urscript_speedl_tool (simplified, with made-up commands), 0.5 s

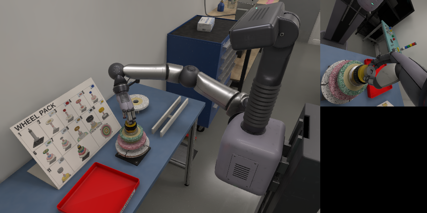R -125 606 745, 0 100 0, 37 0 -93, 22, tips 14 23 104, 21 57 105, 5 57 105, -9 36 47. Base. Camera 806, 0 59 81, 100 0 0

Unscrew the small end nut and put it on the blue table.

speedl(in_tool([0.001, -0.001, 0.000, 0.00, 0.00, -0.07]), a=5)
rq_move(234)
set_thumb([0.000, 0.000, 0.000])
set_index([0.000, 0.000, 0.000])
set_middle([0.000, 0.000, 0.000])
set_ring([0.000, 0.000, 0.000])
set_base([0.000, 0.000, 0.000])
